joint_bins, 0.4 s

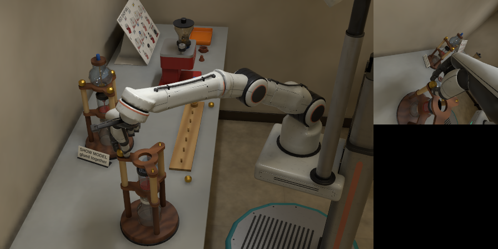R joints -59 51 31 -87 131 47, 540 520 329, 3 -4 -100, 73 -68 5, 5, tips 9 46 177, 32 82 179, 10 63 99, -14 59 88, -30 57 80. Torso joints 471. Base. Camera -103 1466 1244, 32 -74 -59, -92 -40 -1

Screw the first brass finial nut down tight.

128 128 128 128 128 128 0 133 128 127 124 129 128 128 128 128 128 128 128 128 128 128 128 128 128 128
